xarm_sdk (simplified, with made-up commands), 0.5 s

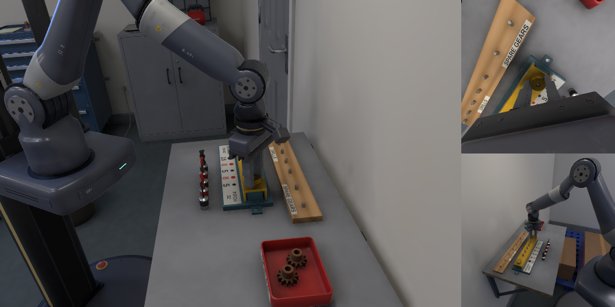R 556 105 67, 0 0 -100, -14 -99 0, 28. Base. Camera 815 -479 502, -41 76 -50, 90 44 -7
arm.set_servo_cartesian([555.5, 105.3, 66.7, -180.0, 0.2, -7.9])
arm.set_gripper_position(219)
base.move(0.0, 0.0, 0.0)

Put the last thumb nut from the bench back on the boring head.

arm.set_servo_cartesian([554.8, 104.7, 65.0, -180.0, 0.2, -24.4])
arm.set_gripper_position(3)
base.move(0.1, 0.0, 0.0)
